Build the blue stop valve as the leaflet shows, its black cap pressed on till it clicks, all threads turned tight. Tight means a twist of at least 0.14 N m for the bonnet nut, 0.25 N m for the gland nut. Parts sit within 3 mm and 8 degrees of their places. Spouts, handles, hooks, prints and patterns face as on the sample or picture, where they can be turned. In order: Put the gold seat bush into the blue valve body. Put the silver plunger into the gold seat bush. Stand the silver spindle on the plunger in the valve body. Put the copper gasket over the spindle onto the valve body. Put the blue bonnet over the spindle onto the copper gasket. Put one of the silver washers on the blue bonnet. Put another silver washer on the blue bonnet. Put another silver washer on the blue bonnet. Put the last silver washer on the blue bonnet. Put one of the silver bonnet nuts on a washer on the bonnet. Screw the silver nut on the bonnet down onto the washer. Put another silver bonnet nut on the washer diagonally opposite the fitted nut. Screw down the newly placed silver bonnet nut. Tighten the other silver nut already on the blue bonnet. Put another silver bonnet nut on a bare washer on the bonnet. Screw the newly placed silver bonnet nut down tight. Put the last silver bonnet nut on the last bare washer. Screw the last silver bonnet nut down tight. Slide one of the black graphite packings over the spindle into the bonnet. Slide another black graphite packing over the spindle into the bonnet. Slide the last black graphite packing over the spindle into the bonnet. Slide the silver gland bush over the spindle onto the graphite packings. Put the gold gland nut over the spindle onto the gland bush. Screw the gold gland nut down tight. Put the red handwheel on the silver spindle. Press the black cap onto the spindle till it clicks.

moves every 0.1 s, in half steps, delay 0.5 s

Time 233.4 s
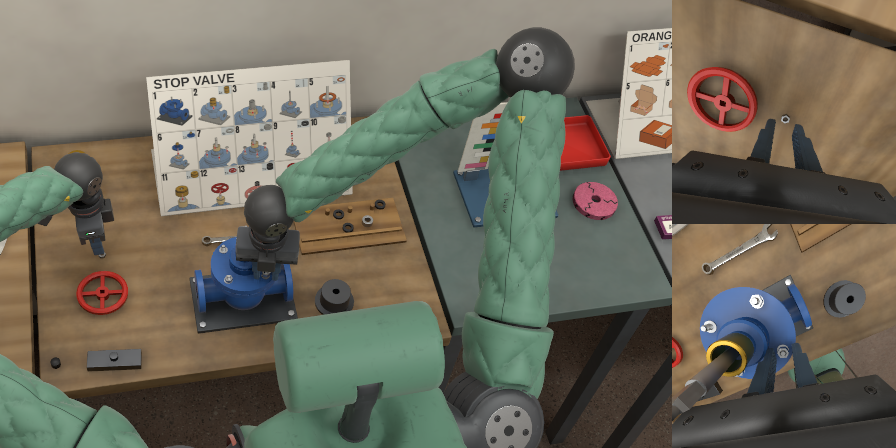C552 R503880509500600508600500504020e604749520 L418904538507600502476500597025e356805433

R502498500500388500500
R502498500500390500500e526560531
R502498500500394500500
R502496500500396500490e517552526
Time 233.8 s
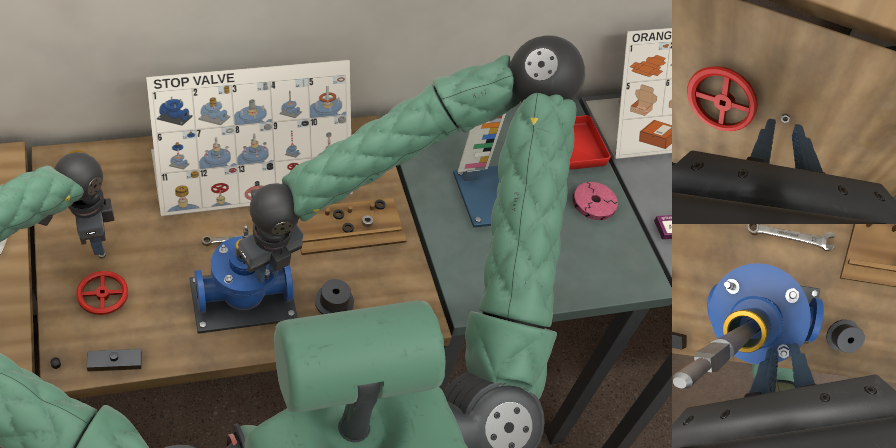C552 R503880509495600505564500577020e612759526 L418904538507600502476500597025e356806433

R502498500500422500500
R502498500500462500500
R502498498500512500500e494502503
R502498498500562502494
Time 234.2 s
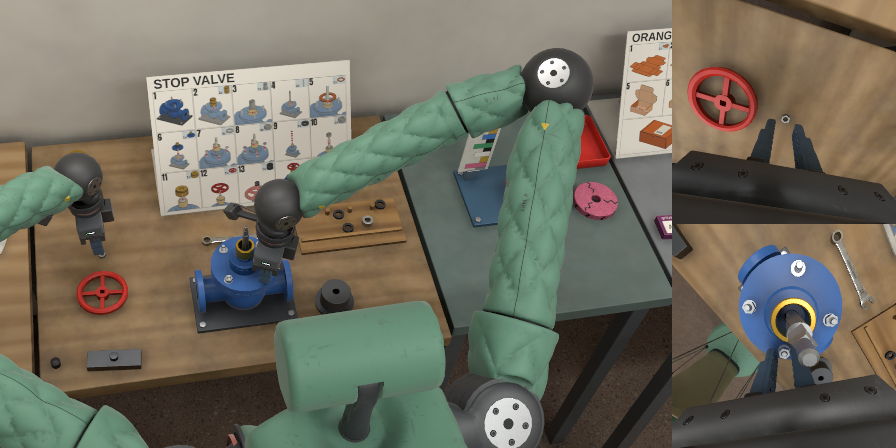C552 R503880509493600501500499600020e618769531 L418904538507600502476500597025e356805433

R503498496500594502500e480466486
R503498496500604500500
R501498496500608500500e467458482
R501498496500610500500
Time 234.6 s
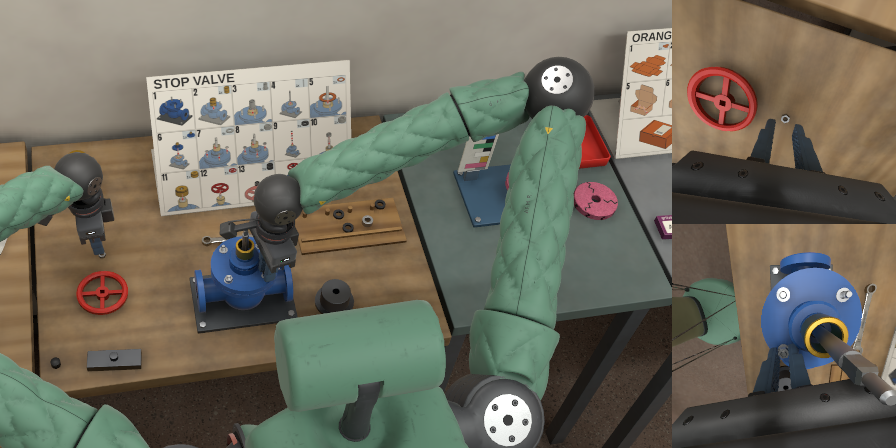C552 R503880510494600497458500591014e620773533 L418904538507600502476500597025e356805433

R501498496500612500500e459456479
R501498496500612500500
R501498496500612500500e451456478
R501498496500608502500
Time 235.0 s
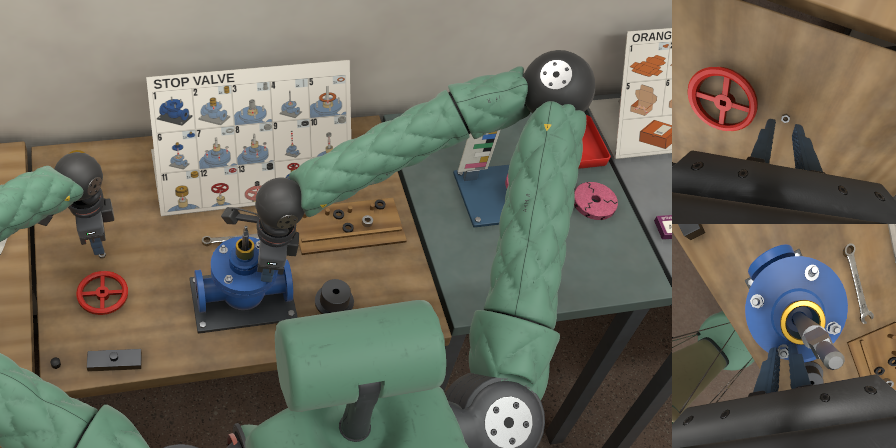C552 R503880510493600502522499598014e616764528 L418904538507600502476500597025e356805433

R501498496500598500510e453464480
R502498498500566500506
hold
R502496500500472502500
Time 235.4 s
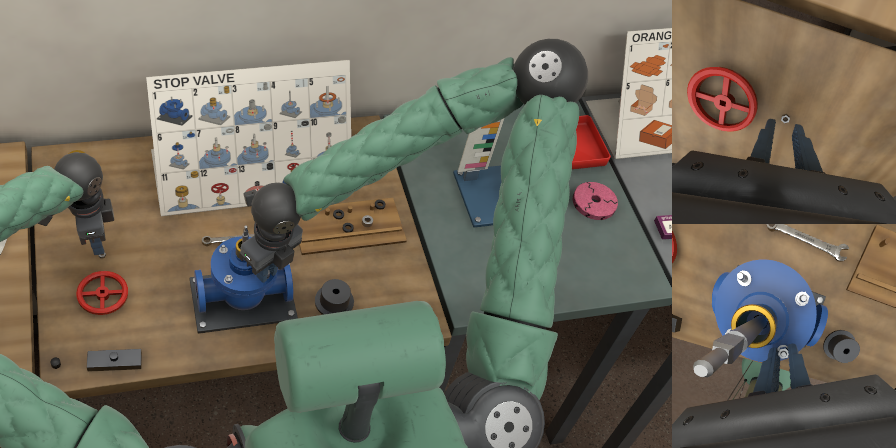C552 R503880509497600506585499553014e608753523 L418904538507600502476500597025e356806433

R504498499498426502500e528542531
R506498499500398500500
R504498499500388500500
R502498498500386500500e539564537
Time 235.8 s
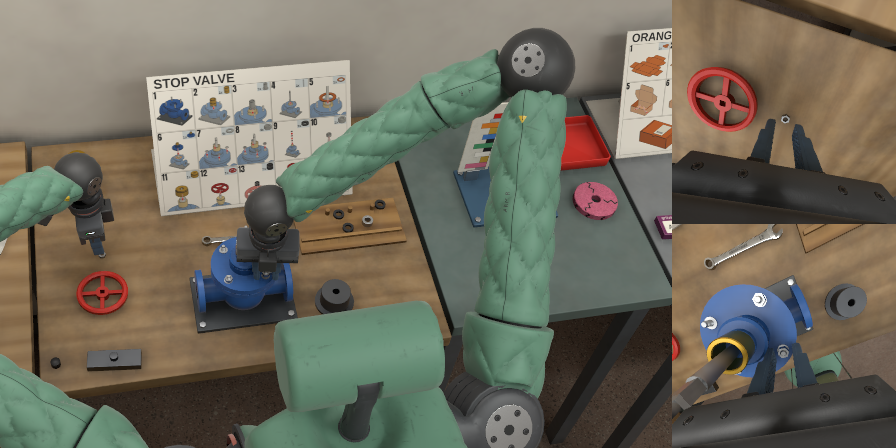C552 R503880509501600507600499498020e602747518 L418904538507600502476500597025e356805433

R502498500500388500500
R502498500500386500500e530560530
R502498500500392500500
R502498500500394500500e520554528
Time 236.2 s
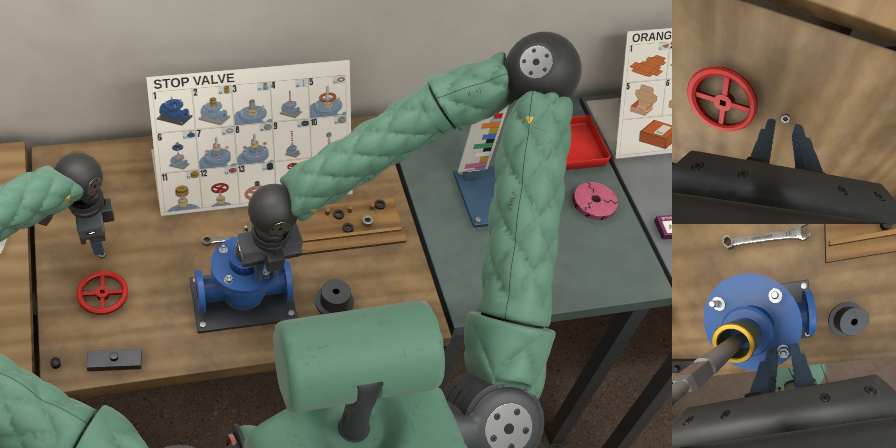C552 R503880509496600506582500557020e610755524 L419904538507600502476500597025e356805433

R502498500500396500500
R502498500500414500500
R502498498500448502500e506530513
R504496498500482502500
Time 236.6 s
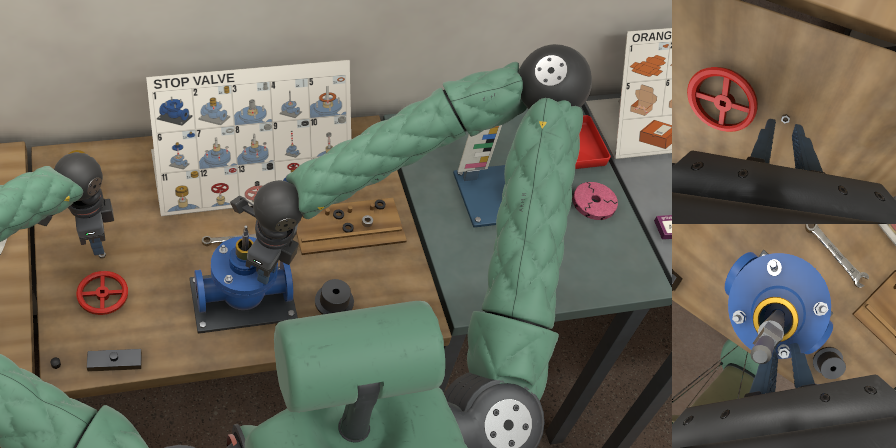C552 R503880509494600501517500599020e617766529 L418904538507600502476500597025e356806433

hold
hold
R502498500
hold
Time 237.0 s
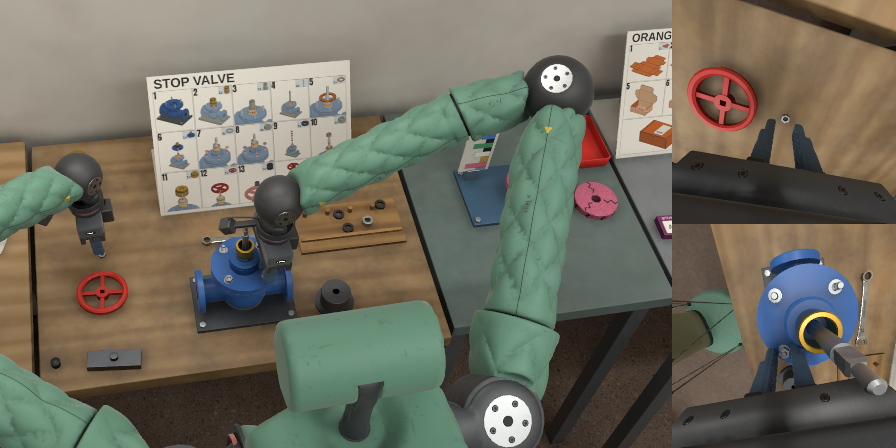C552 R503880510494600497459500591020e620774533 L418904538507600501476500597025e356805433

R502500502
hold
R504498499
hold
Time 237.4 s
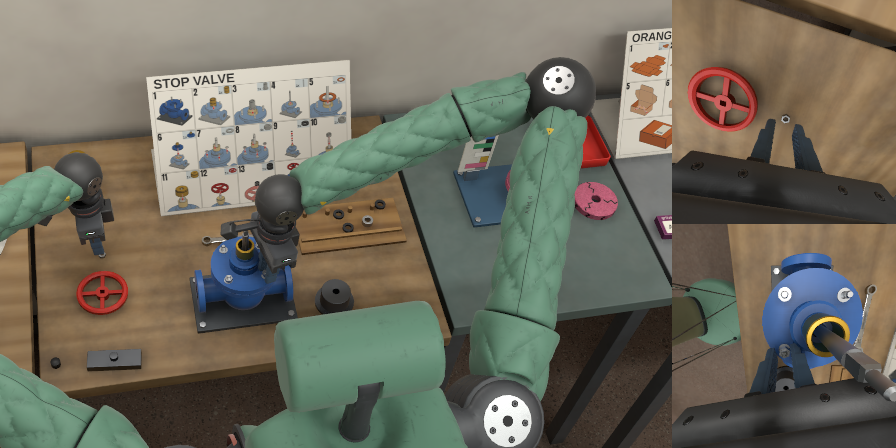C552 R504880510493600497458500591020e621773532 L418903538507600502476500597025e356806433

hold
R502498498500498500490
R502498498500502500500
R502498498500536500500
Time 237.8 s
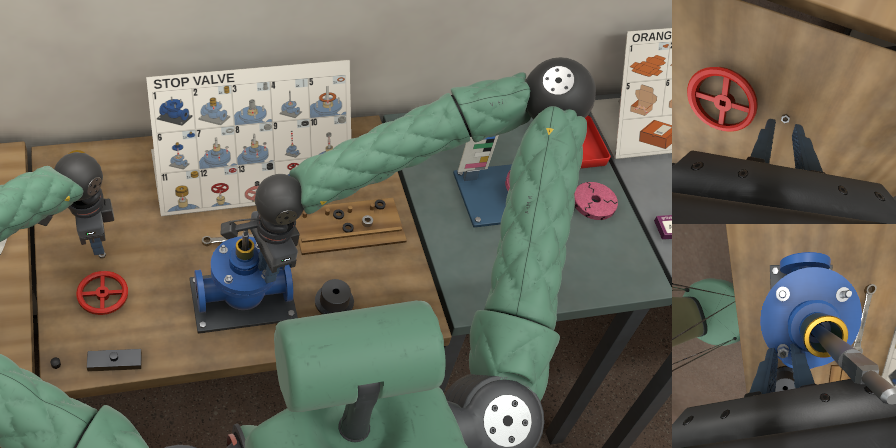C552 R504880510493600497458500591020e621774533 L418904538507600502476500597025e356806433

R502498498500576500494e483476492
R502498498500602500500
R502496498500608500500e470458484
R500496498500610500500
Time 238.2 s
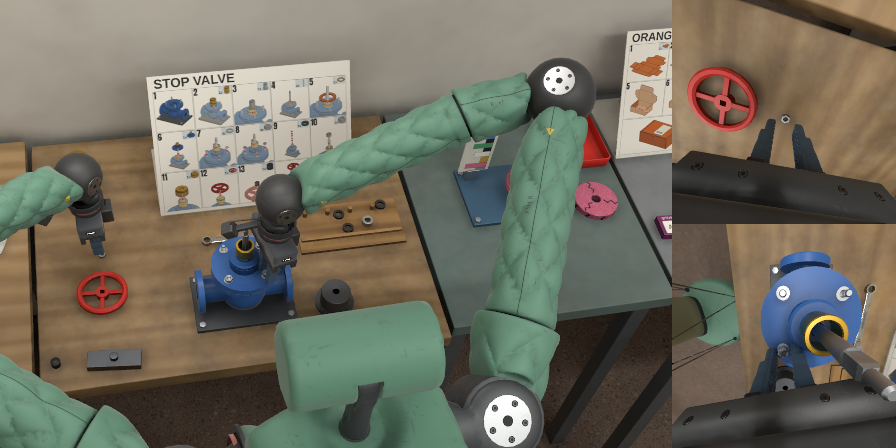C552 R504880510494600497457500590014e621774533 L419904538507600502476500597025e356806433

R500496500500610500500e461456481
R500496500500614500500
R500496500502614500500e453454478
R500496502502612500500
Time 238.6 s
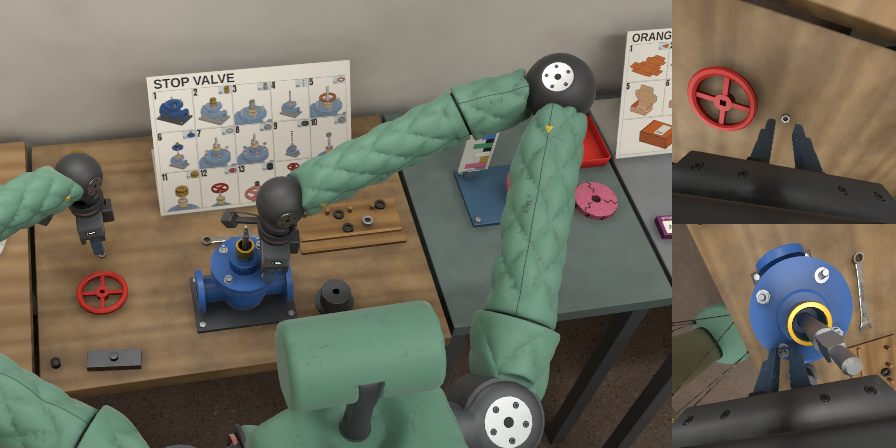C552 R504880510493600501510500599013e617766529 L419903538507600502476500597025e356805433

R500496502502604500500e453460476
R502496502502588500510
R502496504502552500507
R504496503502506500500
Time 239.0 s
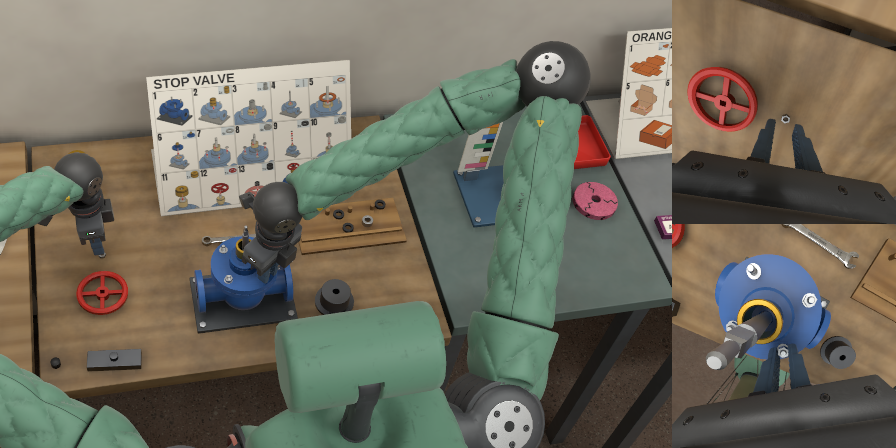C552 R504880509496600505578500562013e609756524 L418904538507600502476500597025e356805433

R504496501502452500500e513526521
R504498499500414500500
R504498498500394500500e535554536
R504498499500388500500
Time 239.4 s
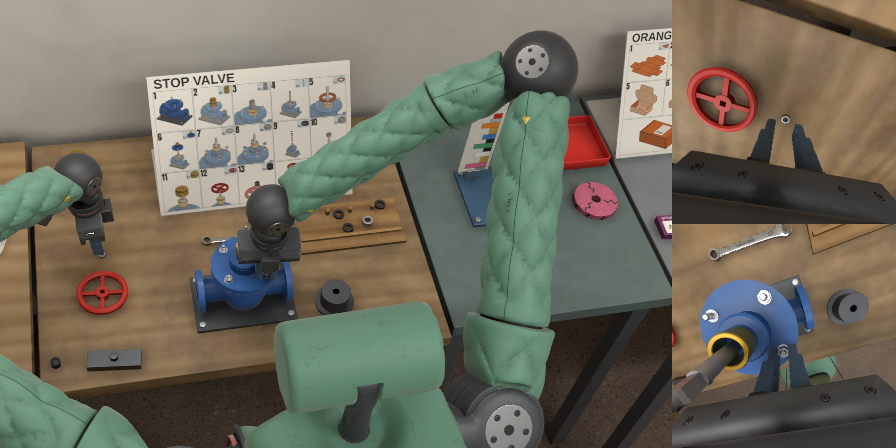C552 R503880509500600506600500500014e603748519 L418904538507600502476500597025e356806433

R502498498500386502500e535558534
R502498500500388502500
R502498500500390500500
R502498500500392500500e524558527
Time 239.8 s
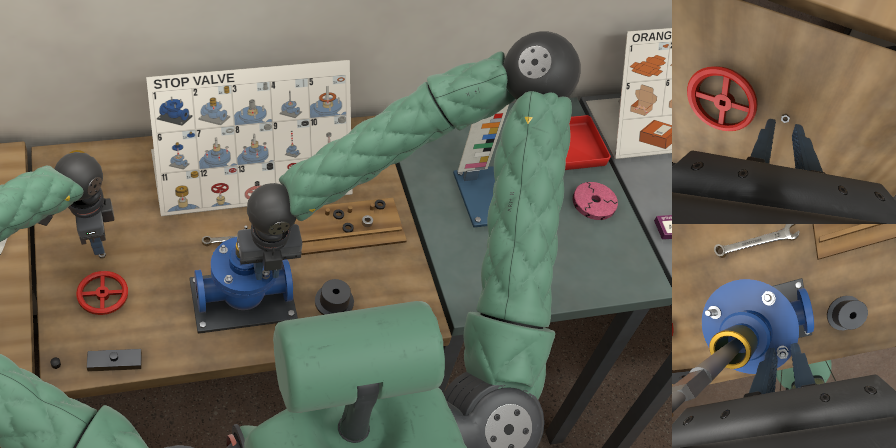C552 R504880510498600506593500537020e609755523 L419904538507600501476500597025e356805433

R502498500500396500500
R502498500500398500489e515550524
R502498500500424500500
R504498498500460500500
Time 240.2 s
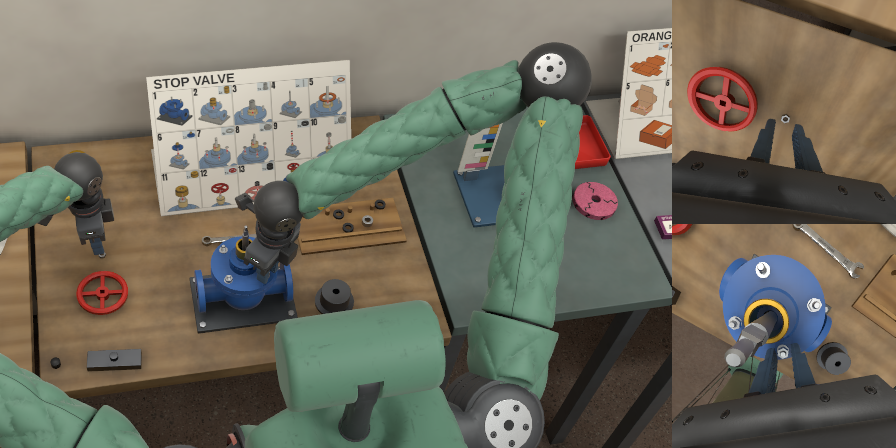C552 R504880510493600503537500593020e617765529 L418904538507600502476500597025e356805433

R502498498500514502500
R502498498500562502496e489482493
R502498498500594500500
R502498498500606500496e472458483
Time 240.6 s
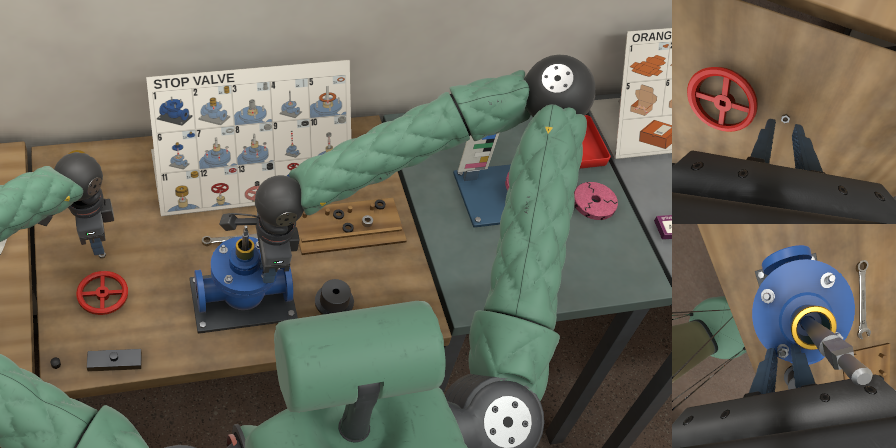C552 R504880510494600498466500594020e620774533 L418903538507600502476500597025e356805433

R500498498500610500500
R500498500500612500500e461456481
R500498500500614500500
R500496500502614500500e455454478
